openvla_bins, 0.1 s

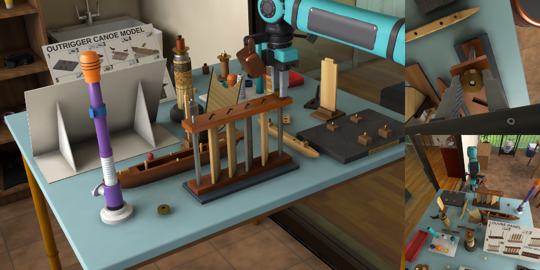R 204 -119 1356, 7 90 44, 37 38 -85, 29. Camera 724, -7 -90 -44

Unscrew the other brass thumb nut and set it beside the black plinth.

128 128 128 125 91 110 0
